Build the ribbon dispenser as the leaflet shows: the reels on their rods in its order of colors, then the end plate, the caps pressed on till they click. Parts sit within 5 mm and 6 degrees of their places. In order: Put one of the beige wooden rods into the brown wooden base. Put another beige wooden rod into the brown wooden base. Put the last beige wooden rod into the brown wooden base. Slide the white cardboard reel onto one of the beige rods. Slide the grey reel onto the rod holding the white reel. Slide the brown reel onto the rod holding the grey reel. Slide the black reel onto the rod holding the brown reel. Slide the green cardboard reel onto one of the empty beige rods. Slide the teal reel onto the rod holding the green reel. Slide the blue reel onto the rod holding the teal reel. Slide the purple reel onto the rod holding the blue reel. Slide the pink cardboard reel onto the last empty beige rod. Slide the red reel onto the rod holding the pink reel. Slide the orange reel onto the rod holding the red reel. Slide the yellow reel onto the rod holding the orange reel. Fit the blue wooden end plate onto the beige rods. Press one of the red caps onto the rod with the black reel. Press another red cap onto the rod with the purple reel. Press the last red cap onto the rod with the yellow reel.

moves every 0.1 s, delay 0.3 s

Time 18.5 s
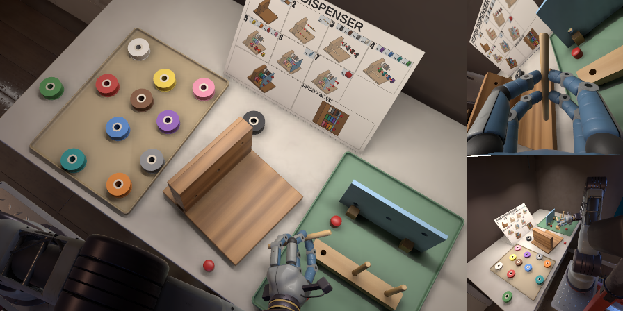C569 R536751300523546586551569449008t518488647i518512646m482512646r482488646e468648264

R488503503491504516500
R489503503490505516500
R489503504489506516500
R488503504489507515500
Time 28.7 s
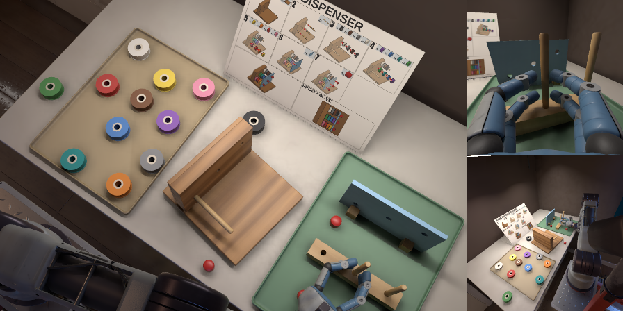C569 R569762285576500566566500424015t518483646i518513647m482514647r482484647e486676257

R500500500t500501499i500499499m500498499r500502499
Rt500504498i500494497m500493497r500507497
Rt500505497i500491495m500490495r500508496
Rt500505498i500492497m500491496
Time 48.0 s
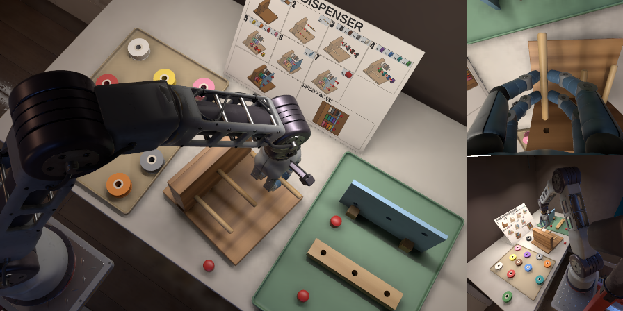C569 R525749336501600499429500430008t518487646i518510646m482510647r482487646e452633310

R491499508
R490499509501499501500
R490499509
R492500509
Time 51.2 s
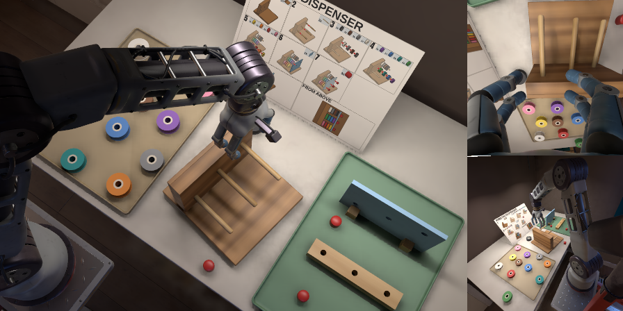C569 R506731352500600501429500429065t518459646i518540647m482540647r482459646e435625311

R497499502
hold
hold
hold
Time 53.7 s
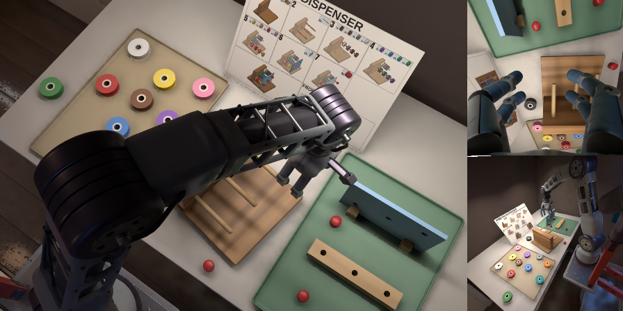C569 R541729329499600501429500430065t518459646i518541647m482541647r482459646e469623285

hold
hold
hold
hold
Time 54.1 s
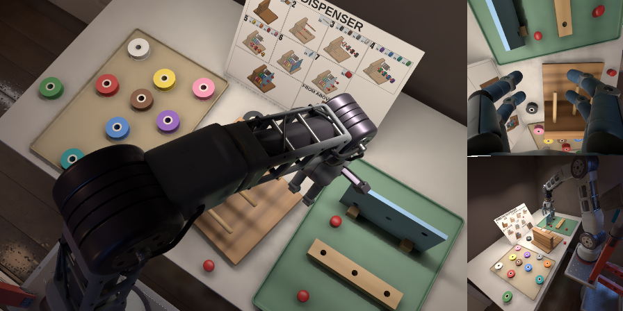C569 R545729326499600501429500430065t518459646i518541647m482541647r482459646e474623281

R496499505500498500500
R490497511500496501500
R480496521500493501500
R472496530500490501500
R464498537500488502500
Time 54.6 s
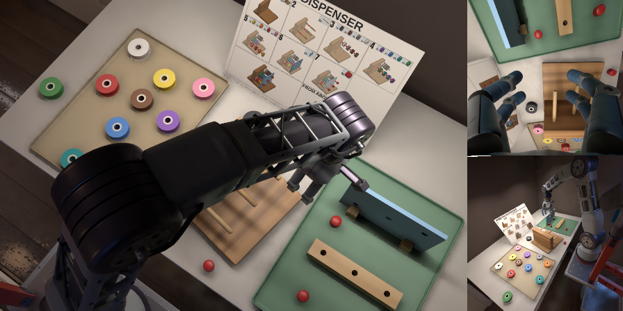C569 R543728328499600501431500428065t518459646i518541647m482541647r482459646e473623282

R461501540500487502500
R459503542501486502500
R459504543501486502500
R459505543501486503500
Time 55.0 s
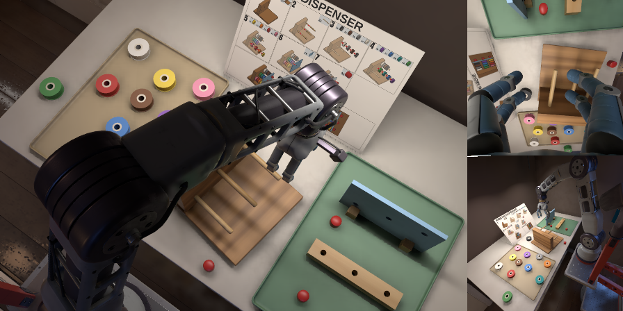C569 R529727342497600500443498418065t518459646i518541647m482541647r482459646e469622286

R459506542501486503500
R459507542501486502500
R460507542501486502500
R460508542500486502500
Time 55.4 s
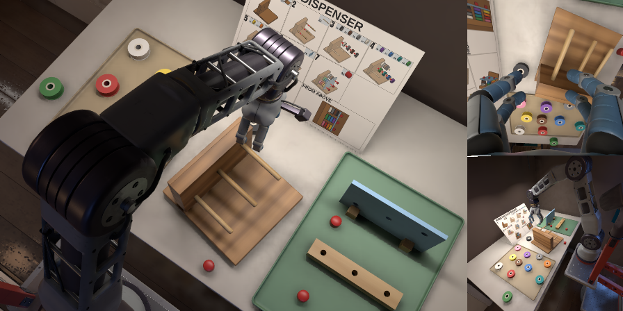C569 R514729357494600500459497409065t518459646i518541647m482541647r482459646e466623291

R460509542501486502500
R459510542501486503500
R460510542501486503500
R460511542500486502500
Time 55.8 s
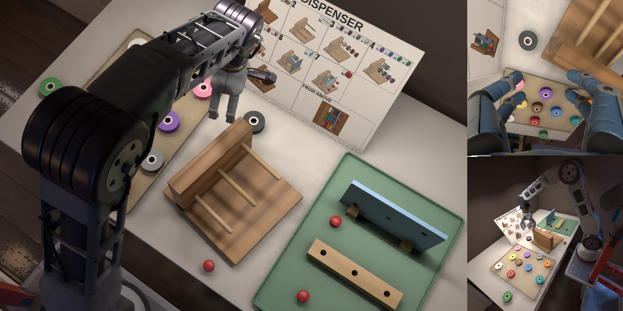C569 R497732375492600498478497402065t518459646i518541647m482541647r482459646e463626301

R460511541501486502500
R460512541501486502500
R460513541501487502500
R460515541501486502500
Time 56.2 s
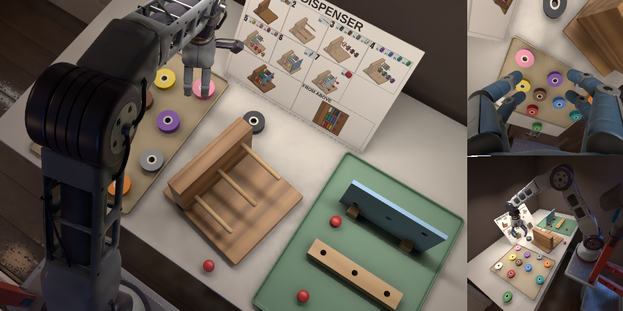C569 R481736392490599497499497400065t518459646i518541647m482541647r482459646e459631313

R460516541501486503500
R460517540500486503500
R461519540500486502500
R462522539501486502500
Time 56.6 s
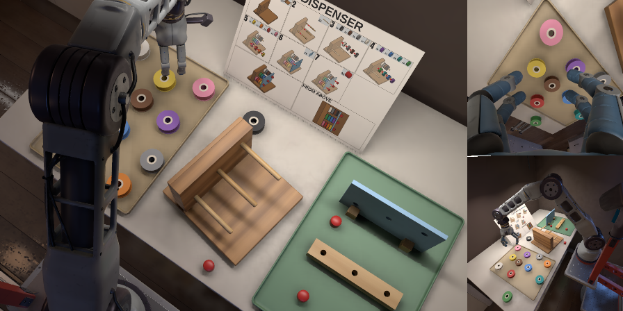C569 R464742409488599495519498402066t518459646i518541647m482541647r482459646e455640326

R464526537501487502500
R469530532501488502500
R475530525501488502500
R484525516501491501500
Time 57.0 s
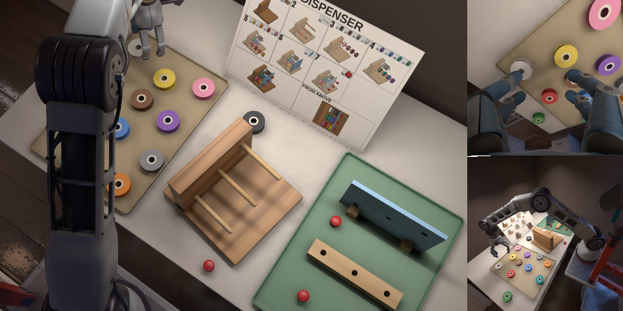C569 R448750425486599492538498408066t518459646i518541647m482541647r482459646e449653341

R491517509501495501500
R496508504
R499503501
hold
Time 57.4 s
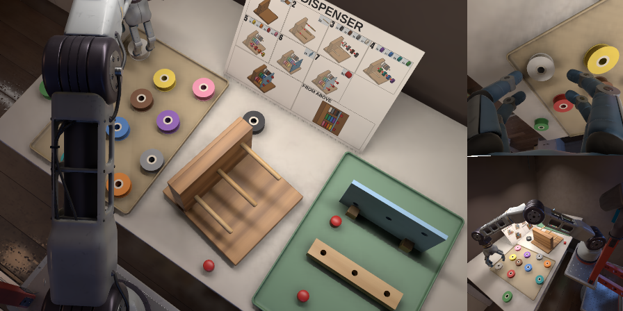C569 R439761434486599491551499414066t518459646i518541647m482541647r482459646e444667351

hold
R500507501t500504500i500497500m500497500r500504500
R500515501t500505500i500495500m500495500r500505500
R500524501t500505500r500505500
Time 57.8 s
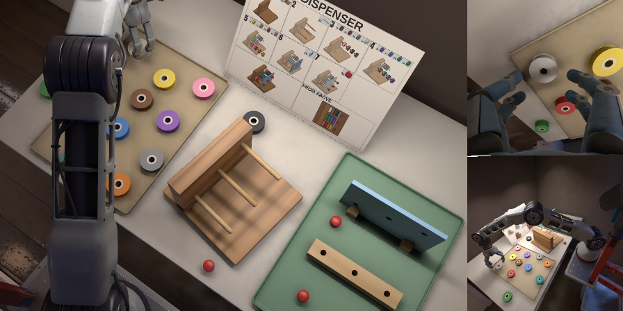C569 R438762435485598491552500415066t518459646i518541647m482541647r482459646e444669352

R501526501t500505500i500495500m500495500r500505500
R501523501t500505500i500495500m500495500r500505500
R500514500t500505500i500495500m500495500r500505500
R500506500t500505500i500494500m500495500r500505500
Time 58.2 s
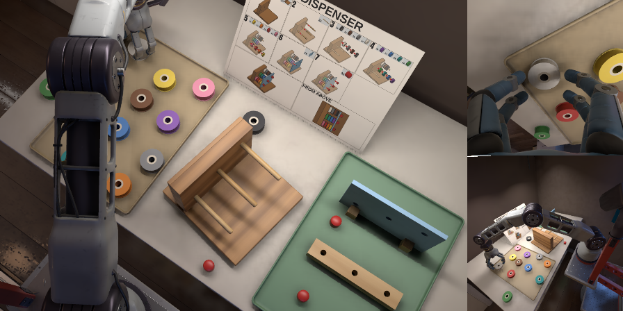C569 R438769435485598491552500415056t518464646i518536647m482537647r482464646e444671354

R500503500t500505500i500494500m500495500r500505500
Rt500505500i500494500m500495500r500505500
Rt500502499i500495499m500495499r500504499
Rt500508498i500487496m500488497r500512497
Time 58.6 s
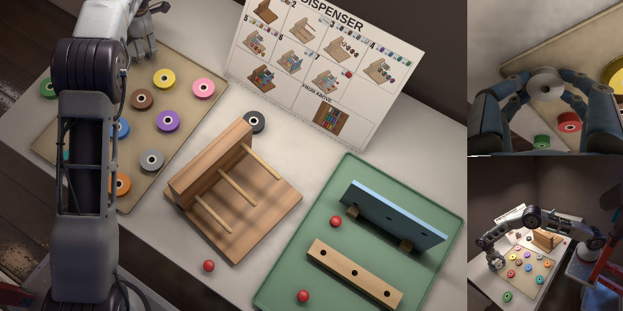C569 R438774436485598491552500415044t518471647i518530647m482531647r482470647e444675355

R500496500t500513496i500480493m500480494r500519494
R500491500500499500500t500514496i500479493m500480494r500521494
R501480499502498500500i500480494
R503472497503497499500m500482495
R508462491507494498500
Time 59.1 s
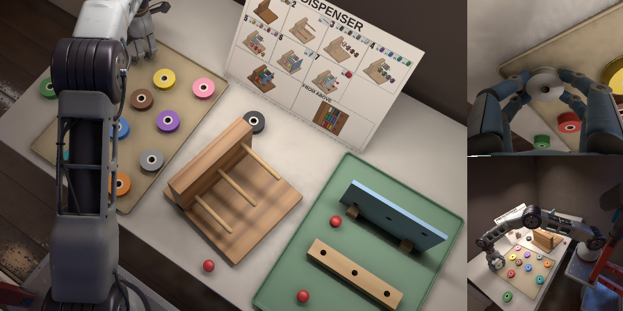C569 R438774436485598491552500415041t519472646i518528646m482528646r482471646e444675355

R514461485510491498500
R520460477513489498500
R525465472514488497500
R528468467514488496500
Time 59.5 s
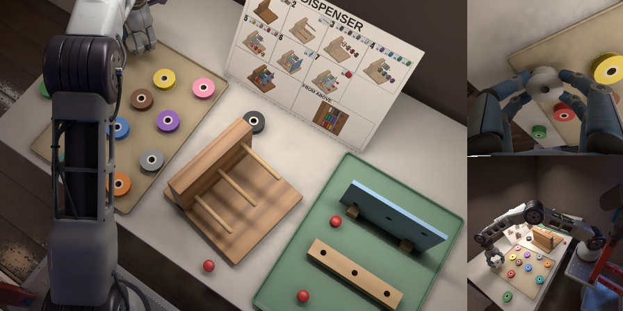C569 R440764434487599495556504417040t519472646i518528646m482528646r482471646e444666350

R530473464514488497500
R531476462514487497500
R533478462514487497500
R533481462514488496500
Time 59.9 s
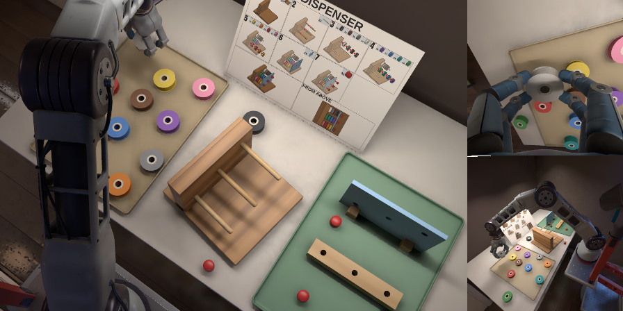C569 R449749424490599513569517430040t519472646i518528646m482528646r482471646e447644332

R533483462513488496500
R532485462513488497500
R532487463512489497500
R531489464512489497500
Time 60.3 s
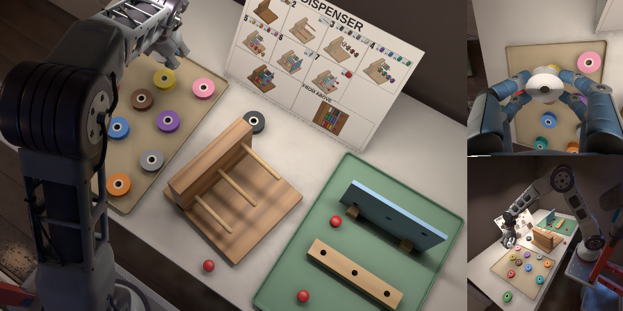C569 R464739407490593534582527450040t519472646i518528646m482528646r482471646e452627307

R530490466511489497500
R530492466511489497500
R530493464512489497500
R532493463513489497500
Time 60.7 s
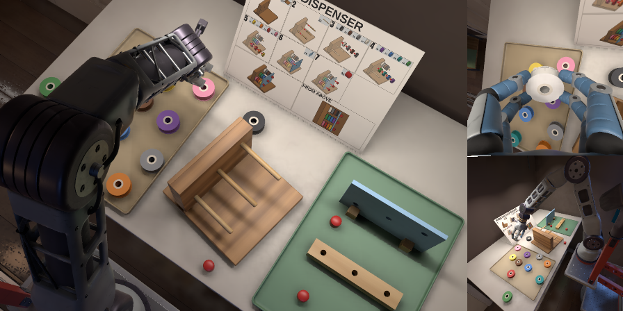C569 R475734394487587547589531467040t519472646i518528646m482528646r482471646e455622296

R534493462513488497500
R535494462513487496500
R535495461514487496500
R535496461515487497500
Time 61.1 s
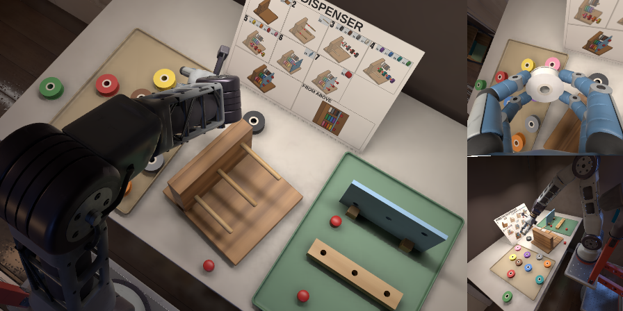C569 R488730380482578560594532487040t519472646i518528646m482528646r482471646e458619285

R536498460515487497500
R536499461514487497500
R536500461514487497500
R536503461514487497500
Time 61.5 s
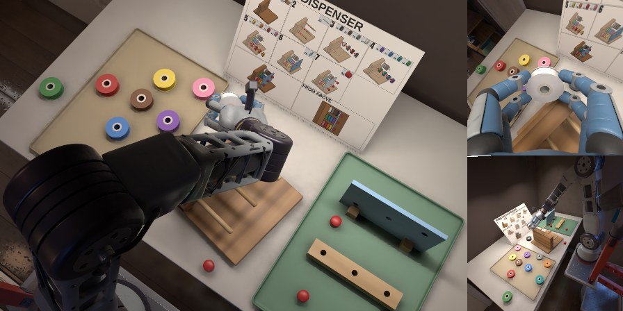C569 R504727362472564572595527513040t519472646i518528646m482528646r482471646e469621279

R536505460514487497500
R535508461515488497500
R535511462515488497500
R534516463514487497500
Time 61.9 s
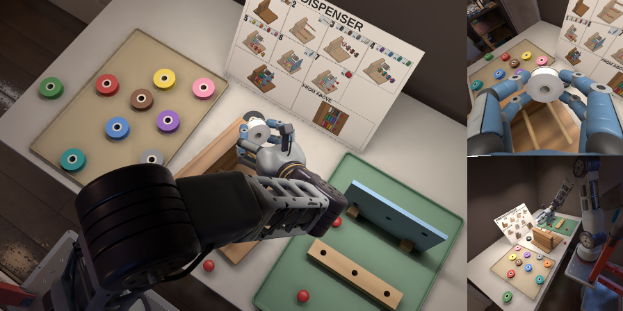C569 R517726348463551577593519533040t519472646i518528646m482528646r482471646e482625276

R532520464514487497500
R529527468514487497500
R525534472514488497500
R518538480514488498500
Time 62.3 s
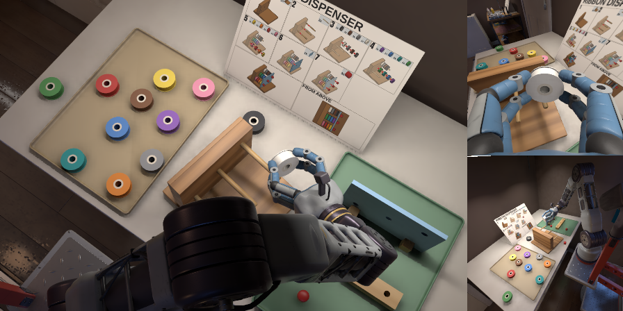C569 R531730332451537579586505551040t519472646i518528646m482528646r482471646e502636271

R511537487512490498500
R505529494508493498500
R501519498505496499500
R500509501
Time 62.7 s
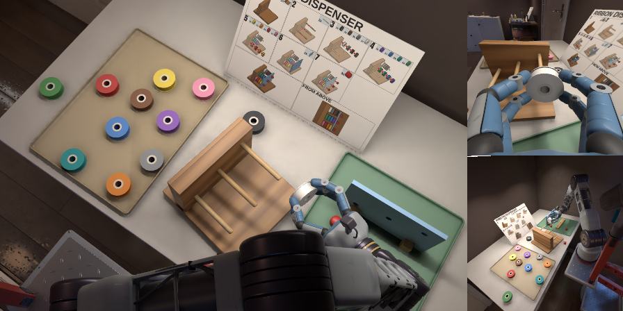C569 R542743320438523575575490565040t519472646i518528646m482528646r482471646e522655267

R500504501501499500500
hold
R500500500
hold
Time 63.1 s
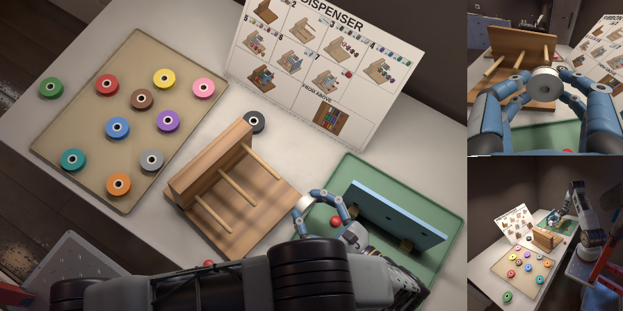C569 R543751318433517572570483569040t519472646i518528646m482528646r482471646e530665268

Ri501481495m501482495r501521494
R498500502
R495499506
R489497514501499501500
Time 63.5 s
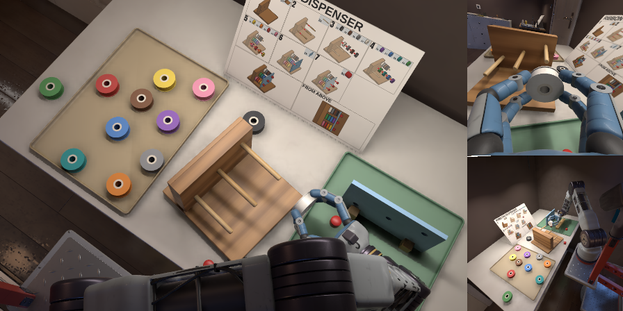C569 R543751318433517572570483569040t519472646i518528646m482528646r482471646e530665268

R483496521502498501500
R480496524502498501500
R481497521501499501500
R484498517
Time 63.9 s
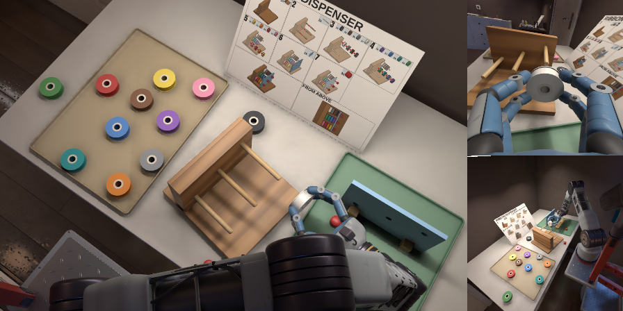C569 R541751321432516572570483569040t519472646i518528646m482528646r482471646e529664270

R486499514
R487499513
R488500512
R490500510
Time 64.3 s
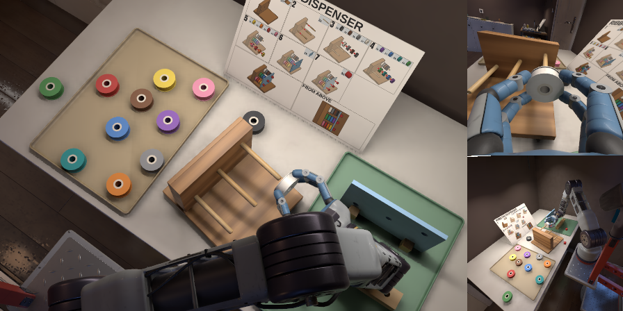C569 R533750329431514571569483570040t519472646i518528646m482528646r482471646e526662276

R493500507
R496499504
R498500502
hold
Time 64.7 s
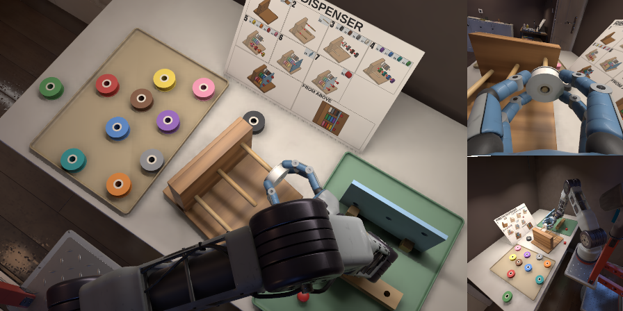C569 R528749334431514571569483570040t519472646i518528646m482528646r482471646e524660279

hold
hold
Rt500507498i501490498m501491498r501511497
R501500499t500501500i500499500m500499500r500501500
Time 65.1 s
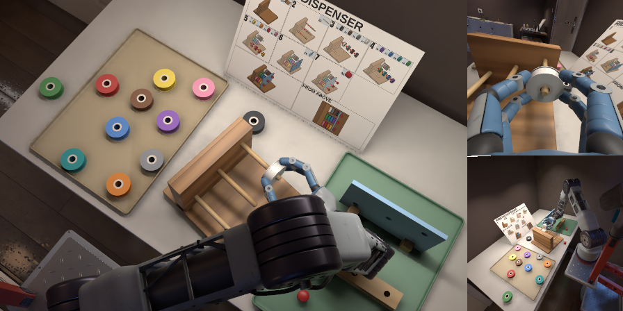C569 R527749336431514571569483570040t519472646i518528646m482528646r482471646e524660280

Rt500499500i500501500m500501500r500499500
hold
Rt500499500i500501500m500501500r500499500
Rt500499500r500499500
Rt500495500i500505500m500505500r500495500
Rt500491500i500508500m500509500r500492500
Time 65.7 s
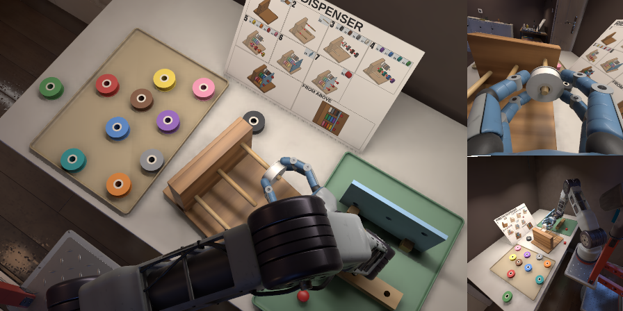C569 R527749335431514571569483570044t519470646i518531647m482530646r482469646e524660280

R502500497t500490500i500509500m500510500r500491500
R505499494
R510495490499500499500m500503500
R511488487497500497500i500502500
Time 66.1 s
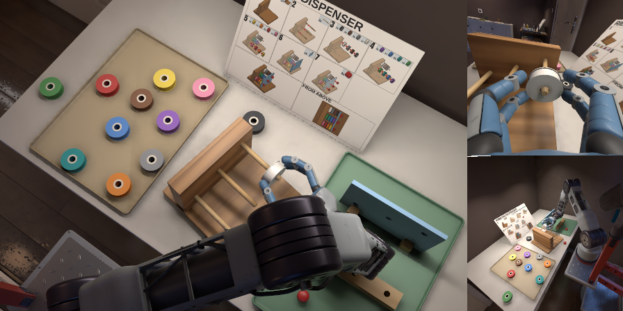C569 R527749335431514571569483570056t519463646i518536647m482536646r482464646e524660280

R506477488494500493500
R496467492490500490500
R483463499488500488500
R471464506486499486500
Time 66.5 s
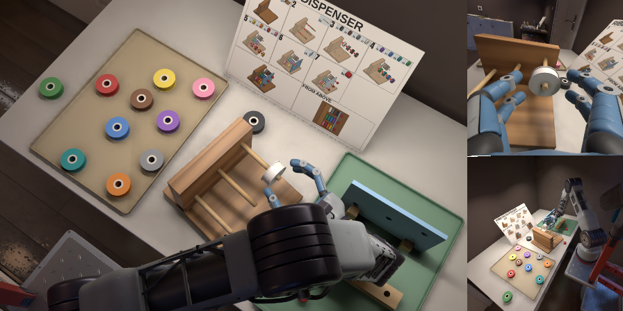C569 R531746331431518571568483571066t519459646i518540647m482541646r482459646e523658277

R462469512486499486500
R457474514486500486500
R454480515486500486500
R452484517486500485500
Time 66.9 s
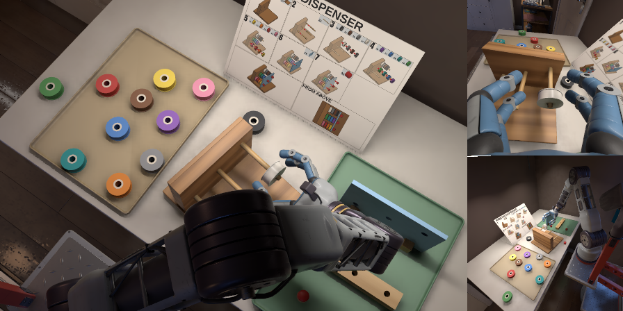C569 R522732331437542565565483574066t519459646i518541647m482541646r482459646e505639275

R451490518486500486500
R451493518486500486500
R451498518486500486500
R451501518486500486500
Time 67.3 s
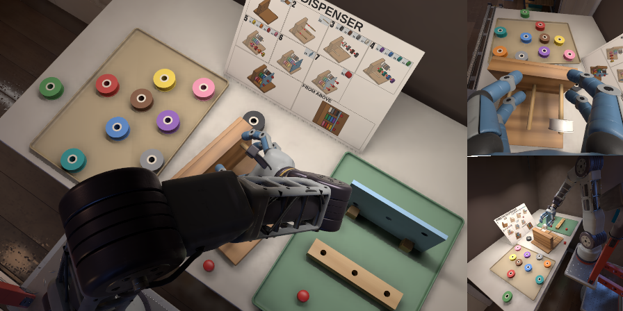C569 R501726338450569552562486577066t519459646i518541647m482541646r482459646e469620274

R452506518486500486500
R453511517486499486500
R454517517486500486500
R456522516487500486500
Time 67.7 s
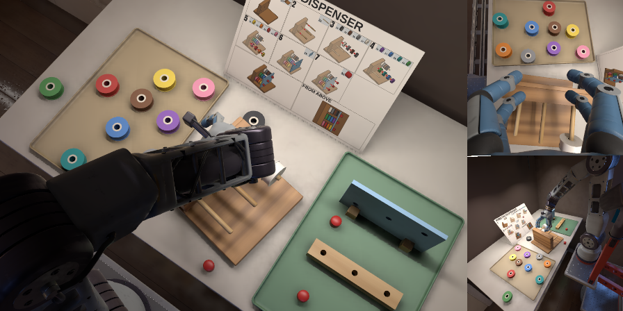C569 R483726344464585538560490580066t519459646i518541647m482541646r482459646e453616271

R460527515487500486500
R464533514487500487500
R469539512487500487500
R474543509487500487500
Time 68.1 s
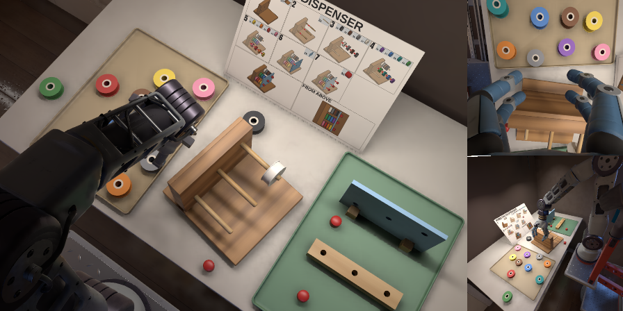C569 R465735350483597520557494582066t519459646i518541647m482541646r482459646e445615270

R481543505488501487500
R488540503490501488500
R493530501493500491500
R496519500495500495500
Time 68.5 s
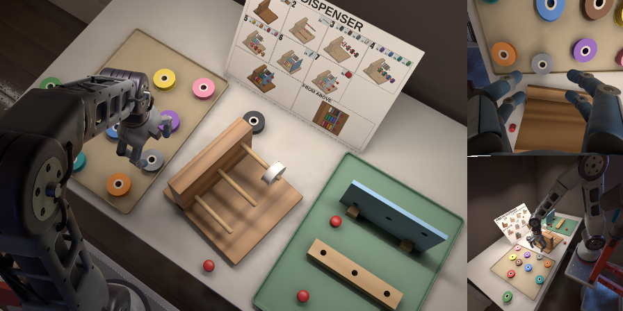C569 R454751354503600500556498583066t519459646i518541647m482541646r482459646e444619287

R499508499498500498500
R500503500
hold
hold
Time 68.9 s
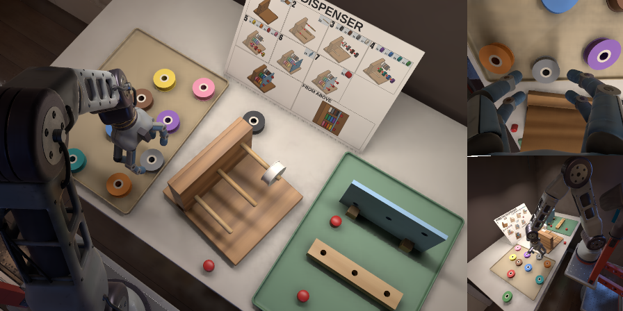C569 R452762354514599490556500583066t519459646i518541647m482541646r482459646e441624303

R501507500t499504500i500497500m500496500r500504500
R502515500t499505500i500495500m500495500r500505500
R503524500t500505500m500495500r500505500
R502528500t500505500i500495500m500495500r500505500
R502524500t500505500i500495500m500495500r500505500
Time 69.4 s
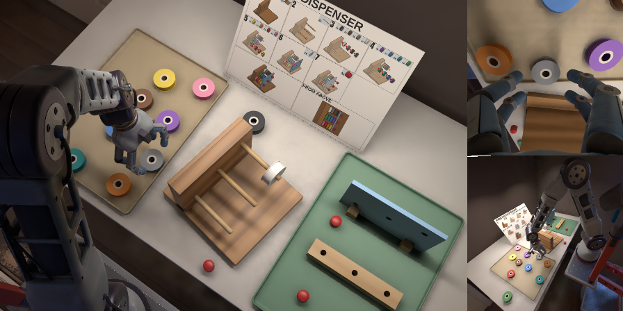C569 R452765354514599491556500583061t518462646i518539647m482538646r482462646e441626307

R500515500t500505500i500495500m500495500r500505500
R500506500t500505500i500495500m500495500r500505500
Rt500505500i500495500m500495500r500505500
Rt500501500i500495500m500495500r500505500
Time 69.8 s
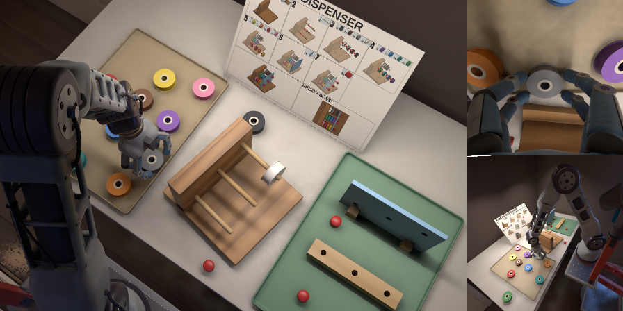C569 R453774354514599490556500583051t518467646i518534647m482533647r482467646e442630314

Rt500499500i500500499m500501500r500501500
Rt500506499i500492498m500493498r500507498
R500497500t500512497i500485496m500485496r500515496
R500491500t500516496i500478494m500479494r500521494
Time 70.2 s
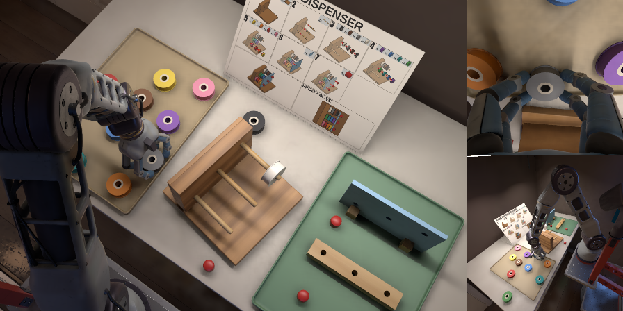C569 R453775354514599491556500583045t518469647i518531647m482530647r482470647e442630315

R501479500501500501500
R502468500503500503500
R505457498506501507500
R509451496509501510500
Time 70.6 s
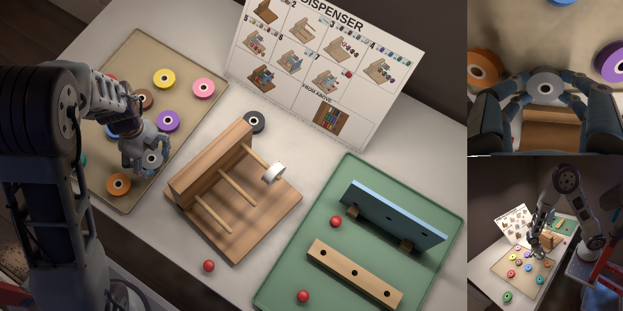C569 R453771354514599491556500583042t519472646i518529646m482528646r482472646e442628311

R514447493512500512500
R519448492513500513500
R527451488513500514500
R533456486512500514500
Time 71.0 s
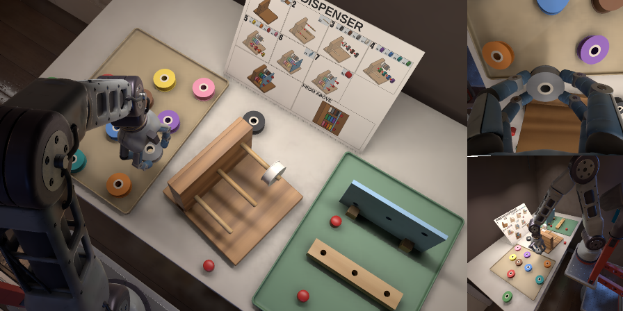C569 R455754353503600501557498582042t519472646i518529646m482528646r482472646e444621296

R539463484513500514500
R544470482513500513500
R548478480513500513500
R550485479513500513500
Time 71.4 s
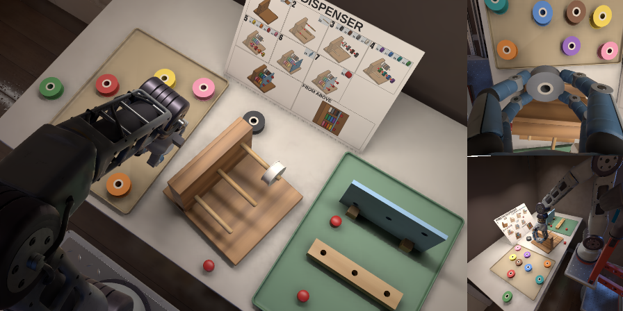C569 R468733348480595522558493581042t519472646i518529646m482528646r482472646e445615269

R553492479513500513500
R554497478513500513500
R555503478514500514500
R554508478514500514500
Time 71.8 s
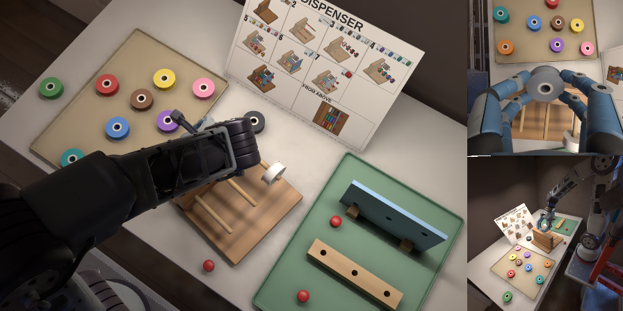C569 R485725341465585538560489579042t519472646i518529646m482528646r482472646e448615268

R553513478514500513500
R552516478513500513500
R551520479513500514500
R550524480513500514500
